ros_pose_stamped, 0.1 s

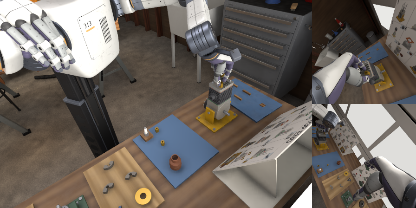R 292 -344 494, 0 0 -100, 100 0 0, 96, tips 15 -12 123, 21 106 124, 4 106 125, -13 107 122, -28 104 102. L 590 41 225, 0 0 -100, -44 -90 0, 8, tips 15 -30 125, 15 -64 126, 6 -43 74, -10 -40 66, -21 -39 59. Base. Camera 659 -577 668, -37 65 -67, 91 41 -10
right_pose: {position: {x: 0.2924, y: -0.3442, z: 0.4945}, orientation: {x: 0.707, y: 0.707, z: 0.000, w: 0.001}}
right_gripper: {position: 0.0960}
right_thumb: {thumb_x: 0.0149, thumb_y: -0.0120, thumb_z: 0.1231}
right_index: {index_x: 0.0211, index_y: 0.1056, index_z: 0.1242}
right_middle: {middle_x: 0.0040, middle_y: 0.1063, middle_z: 0.1253}
right_ring: {ring_x: -0.0125, ring_y: 0.1067, ring_z: 0.1216}
right_little: {little_x: -0.0281, little_y: 0.1044, little_z: 0.1022}
left_pose: {position: {x: 0.5902, y: 0.0411, z: 0.2245}, orientation: {x: 0.974, y: -0.228, z: -0.001, w: 0.000}}
left_gripper: {position: 0.0085}
left_thumb: {thumb_x: 0.0154, thumb_y: -0.0301, thumb_z: 0.1249}
left_index: {index_x: 0.0154, index_y: -0.0637, index_z: 0.1255}
left_middle: {middle_x: 0.0063, middle_y: -0.0434, middle_z: 0.0739}
left_ring: {ring_x: -0.0098, ring_y: -0.0403, ring_z: 0.0659}
left_little: {little_x: -0.0215, little_y: -0.0386, little_z: 0.0594}
base: {forward: 0.0000, left: 0.0000, turn_left: 0.000}

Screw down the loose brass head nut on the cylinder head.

right_pose: {position: {x: 0.2923, y: -0.3443, z: 0.4945}, orientation: {x: 0.707, y: 0.707, z: 0.000, w: 0.001}}
left_pose: {position: {x: 0.5904, y: 0.0407, z: 0.2224}, orientation: {x: 0.973, y: -0.230, z: -0.002, w: 0.000}}
left_gripper: {position: 0.0002}
left_thumb: {thumb_x: 0.0144, thumb_y: -0.0368, thumb_z: 0.1249}
left_index: {index_x: 0.0159, index_y: -0.0579, index_z: 0.1256}
left_middle: {middle_x: 0.0063, middle_y: -0.0436, middle_z: 0.0741}
left_ring: {ring_x: -0.0099, ring_y: -0.0404, ring_z: 0.0657}
left_little: {little_x: -0.0212, little_y: -0.0384, little_z: 0.0593}
